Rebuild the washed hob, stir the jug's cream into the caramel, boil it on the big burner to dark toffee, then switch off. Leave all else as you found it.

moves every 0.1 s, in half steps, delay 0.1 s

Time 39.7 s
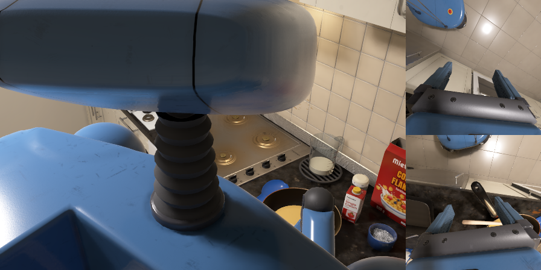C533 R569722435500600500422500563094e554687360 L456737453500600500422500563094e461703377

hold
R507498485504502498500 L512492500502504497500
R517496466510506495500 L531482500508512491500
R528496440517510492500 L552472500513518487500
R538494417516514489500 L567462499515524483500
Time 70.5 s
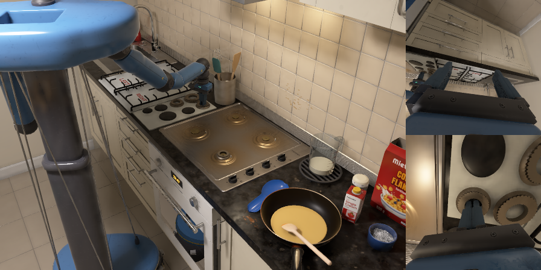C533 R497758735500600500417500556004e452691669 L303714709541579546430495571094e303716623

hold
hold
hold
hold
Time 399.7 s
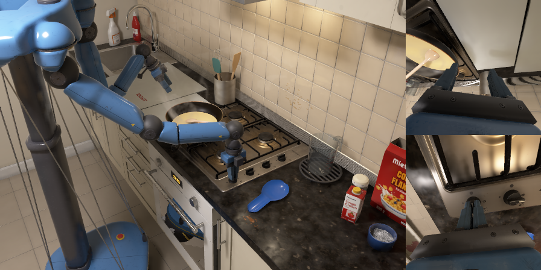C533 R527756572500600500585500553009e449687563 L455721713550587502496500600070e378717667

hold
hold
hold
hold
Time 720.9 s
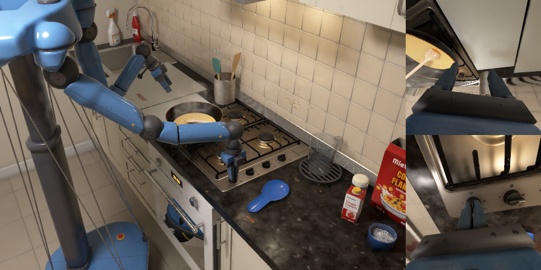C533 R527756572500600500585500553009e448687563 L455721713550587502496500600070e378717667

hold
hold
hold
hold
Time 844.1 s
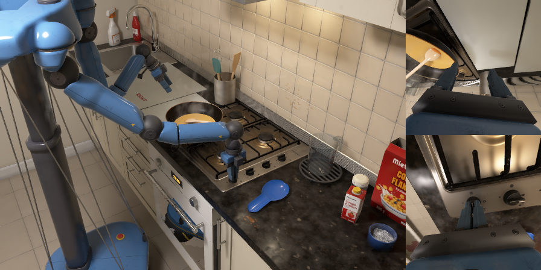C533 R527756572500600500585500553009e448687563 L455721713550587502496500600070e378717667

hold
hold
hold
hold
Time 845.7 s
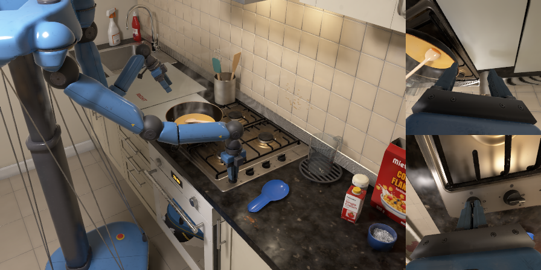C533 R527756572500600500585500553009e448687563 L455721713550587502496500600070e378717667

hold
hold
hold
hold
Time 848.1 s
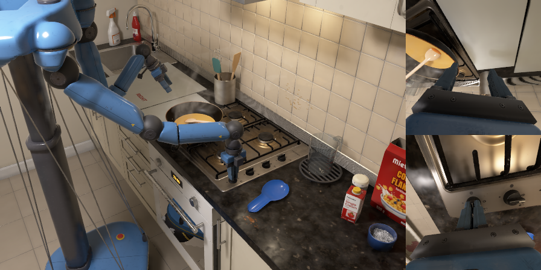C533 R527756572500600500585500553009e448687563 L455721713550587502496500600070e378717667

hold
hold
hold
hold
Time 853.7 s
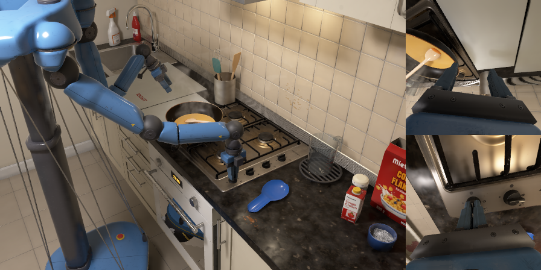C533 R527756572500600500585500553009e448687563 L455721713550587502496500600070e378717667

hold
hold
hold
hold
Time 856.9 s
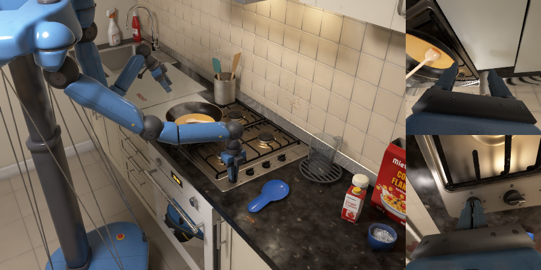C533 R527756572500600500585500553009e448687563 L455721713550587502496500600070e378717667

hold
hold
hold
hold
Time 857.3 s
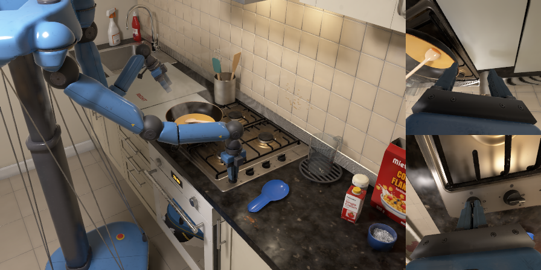C533 R527756572500600500585500553009e448687563 L455721713550587502496500600070e378717667

hold
hold
hold
hold
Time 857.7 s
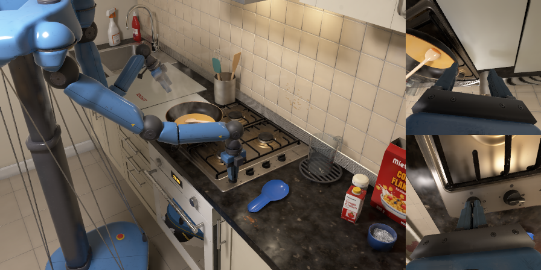C533 R527756572500600500585500553009e448687563 L455721713550587502496500600070e378717667

hold
hold
hold
hold
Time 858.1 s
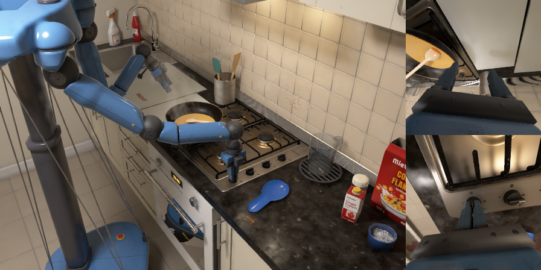C533 R527756572500600500585500553009e448687563 L455721713550587502496500600070e378717667

hold
hold
hold
hold
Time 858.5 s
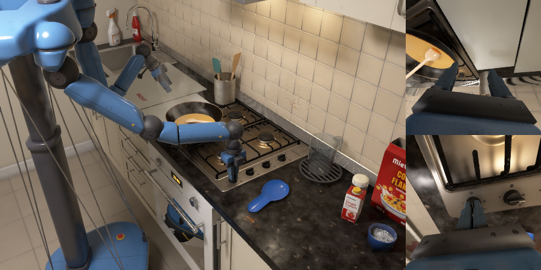C533 R527756572500600500585500553009e448687563 L455721713550587502496500600070e378717667

hold
hold
hold
hold
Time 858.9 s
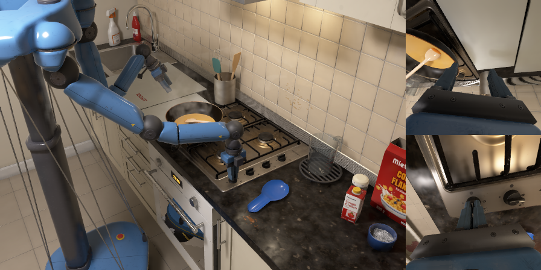C533 R527756572500600500585500553009e448687563 L455721713550587502496500600070e378717667

hold
hold
hold
hold
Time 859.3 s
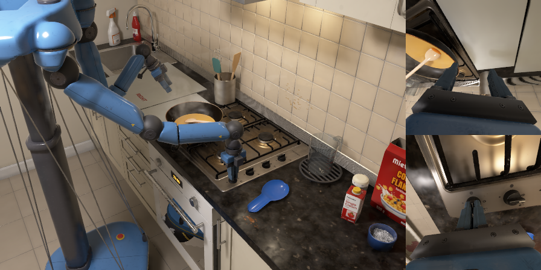C533 R527756572500600500585500553009e448687563 L455721713550587502496500600070e378717667

hold
hold
hold
hold
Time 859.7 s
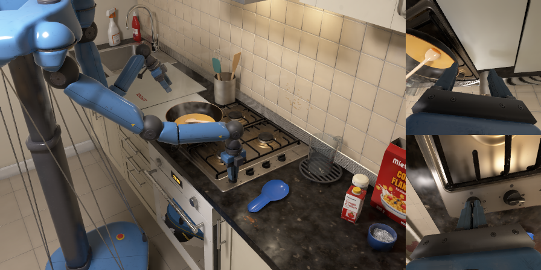C533 R527756572500600500585500553009e448687563 L455721713550587502496500600070e378717667

hold
hold
hold
hold
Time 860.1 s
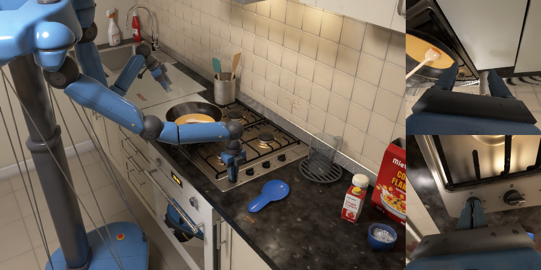C533 R527756572500600500585500553009e448687563 L455721713550587502496500600070e378717667

hold
hold
hold
hold
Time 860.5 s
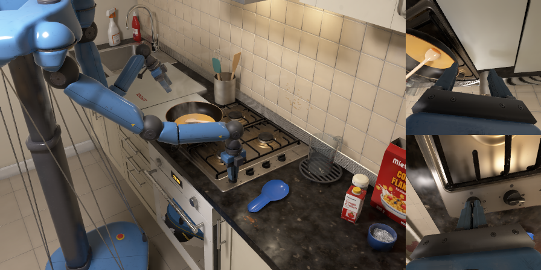C533 R527756572500600500585500553009e448687563 L455721713550587502496500600070e378717667

hold
hold
hold
hold
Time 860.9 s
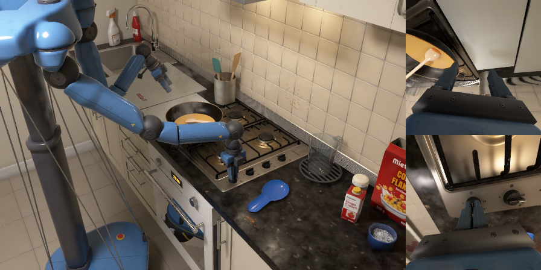C533 R527756572500600500585500553009e448687563 L455721713550587502496500600070e378717667

hold
hold
hold
hold
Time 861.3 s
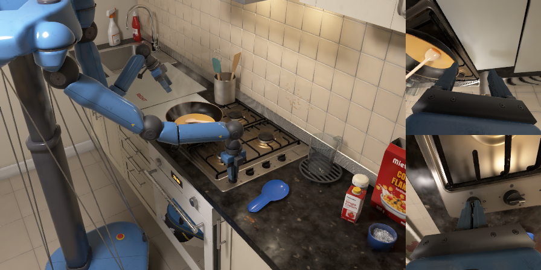C533 R527756572500600500585500553009e448687563 L455721713550587502496500600070e378717667

hold
hold
hold
hold
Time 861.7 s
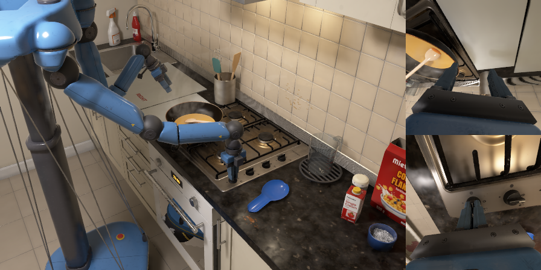C533 R527756572500600500585500553009e448687563 L455721713550587502496500600070e378717667

hold
hold
hold
hold
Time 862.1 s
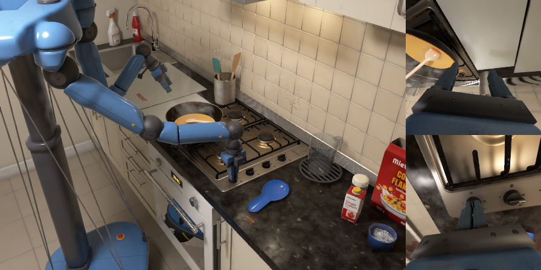C533 R527756572500600500585500553009e448687563 L455721713550587502496500600070e378717667

hold
hold
hold
hold
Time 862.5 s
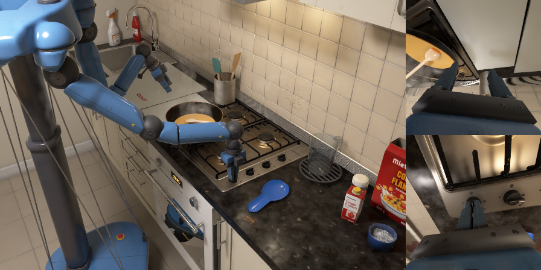C533 R527756572500600500585500553009e448687563 L455721713550587502496500600070e378717667

hold
hold
hold
hold
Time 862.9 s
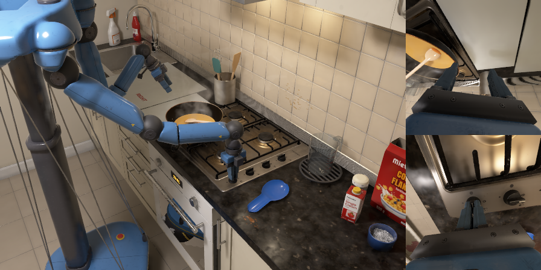C533 R527756572500600500585500553009e448687563 L455721713550587502496500600070e378717667

hold
hold
hold
hold
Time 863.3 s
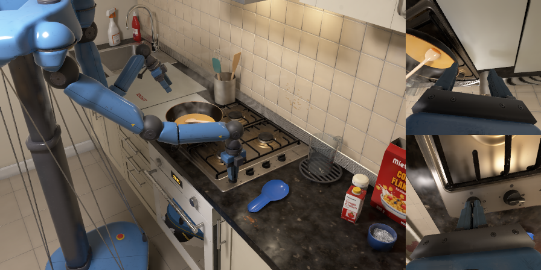C533 R527756572500600500585500553009e448687563 L455721713550587502496500600070e378717667

hold
hold
hold
hold
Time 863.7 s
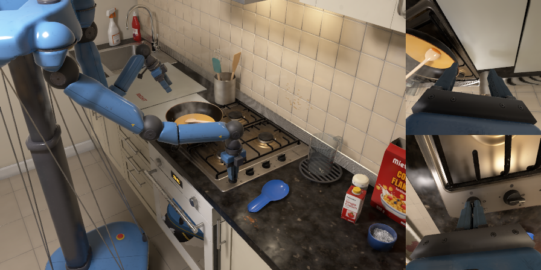C533 R527756572500600500585500553009e448687563 L455721713550587502496500600070e378717667

hold
hold
hold
hold
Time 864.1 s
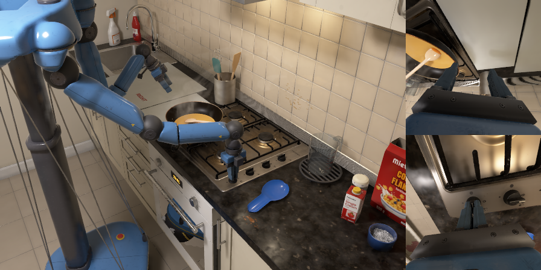C533 R527756572500600500585500553009e448687563 L455721713550587502496500600070e378717667

hold
hold
hold
hold
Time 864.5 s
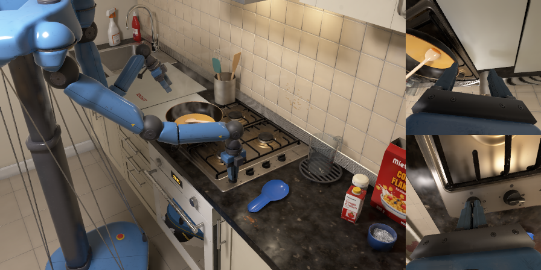C533 R527756572500600500585500553009e448687563 L455721713550587502496500600070e378717667

hold
hold
hold
hold
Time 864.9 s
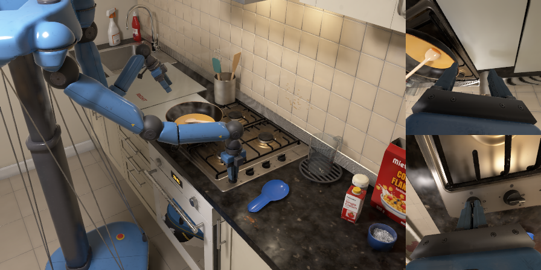C533 R527756572500600500585500553009e448687563 L455721713550587502496500600070e378717667

hold
hold
hold
hold
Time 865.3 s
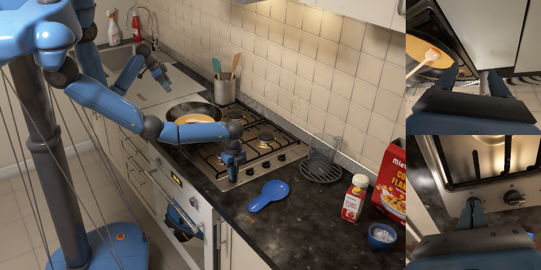C533 R527756572500600500585500553009e448687563 L455721713550587502496500600070e378717667

hold
hold
hold
hold
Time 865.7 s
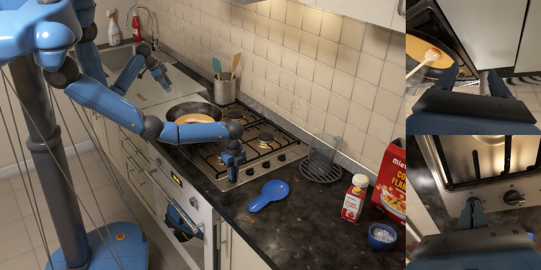C533 R527756572500600500585500553009e448687563 L455721713550587502496500600070e378717667

hold
hold
hold
hold
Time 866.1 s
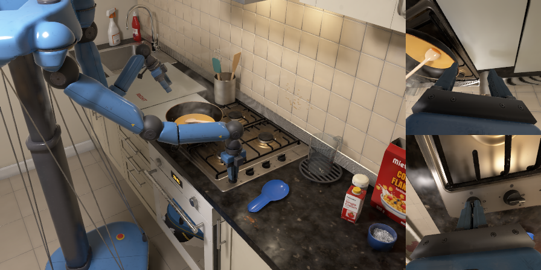C533 R527756572500600500585500553009e448687563 L455721713550587502496500600070e378717667

hold
hold
hold
hold
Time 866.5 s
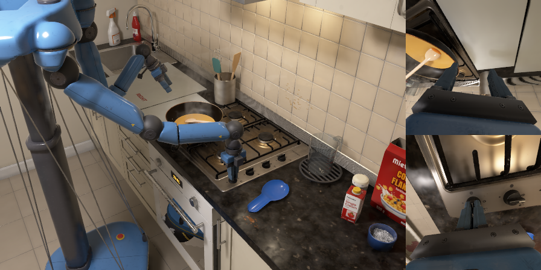C533 R527756572500600500585500553009e448687563 L455721713550587502496500600070e378717667

hold
hold
hold
hold
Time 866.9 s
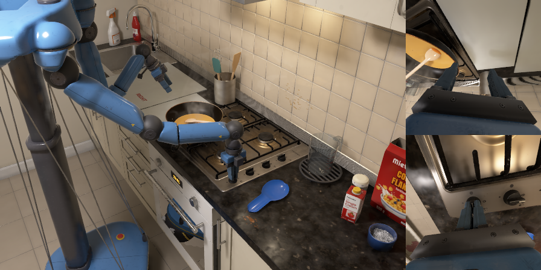C533 R527756572500600500585500553009e448687563 L455721713550587502496500600070e378717667

hold
hold
hold
hold
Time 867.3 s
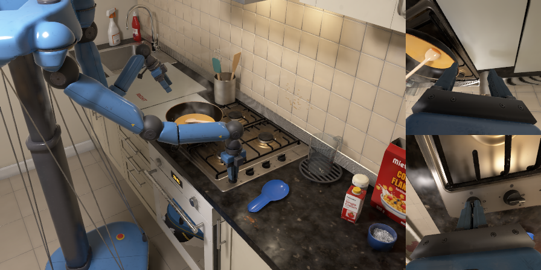C533 R527756572500600500585500553009e448687563 L455721713550587502496500600070e378717667

hold
hold
hold
hold
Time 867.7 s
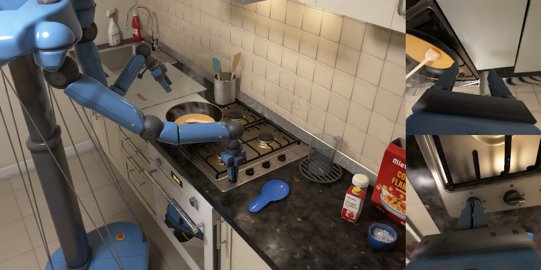C533 R527756572500600500585500553009e448687563 L455721713550587502496500600070e378717667

hold
hold
hold
hold
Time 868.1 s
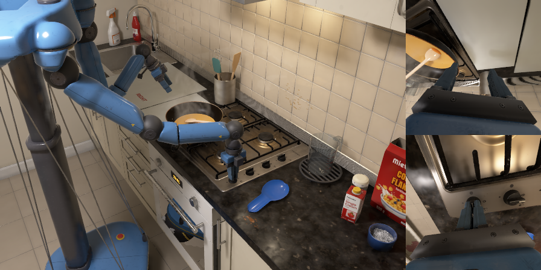C533 R527756572500600500585500553009e448687563 L455721713550587502496500600070e378717667

hold
hold
hold
hold
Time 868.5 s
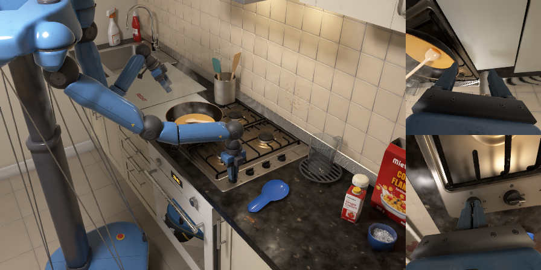C533 R527756572500600500585500553009e448687563 L455721713550587502496500600070e378717667

hold
hold
hold
hold
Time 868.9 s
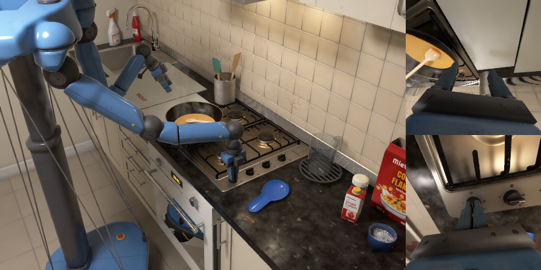C533 R527756572500600500585500553009e448687563 L455721713550587502496500600070e378717667

hold
hold
hold
hold
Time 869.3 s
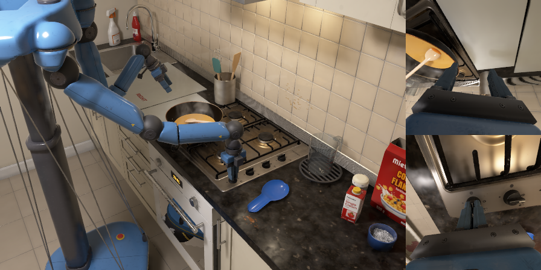C533 R527756572500600500585500553009e448687563 L455721713550587502496500600070e378717667

hold
hold
hold
hold
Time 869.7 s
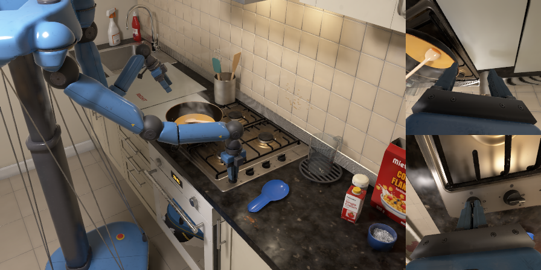C533 R527756572500600500585500553009e448687563 L455721713550587502496500600070e378717667

hold
hold
hold
hold
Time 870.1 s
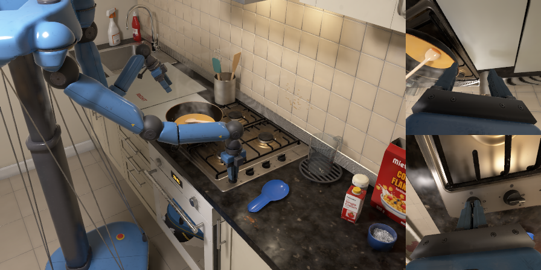C533 R527756572500600500585500553009e448687563 L455721713550587502496500600070e378717667

hold
hold
hold
hold
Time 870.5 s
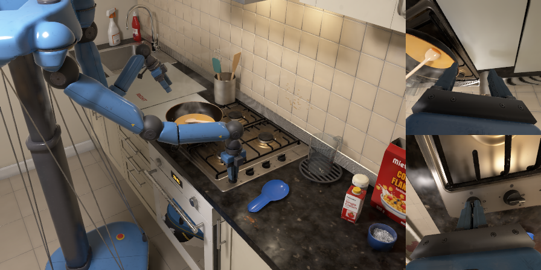C533 R527756572500600500585500553009e448687563 L455721713550587502496500600070e378717667

hold
hold
hold
hold
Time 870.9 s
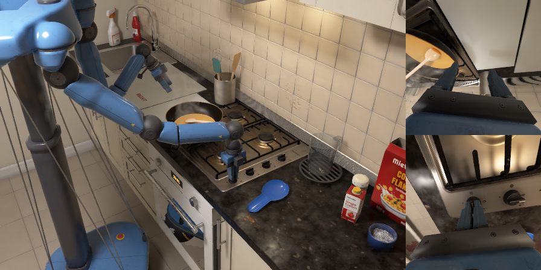C533 R527756572500600500585500553009e448687563 L455721713550587502496500600070e378717667

hold
hold
hold
hold
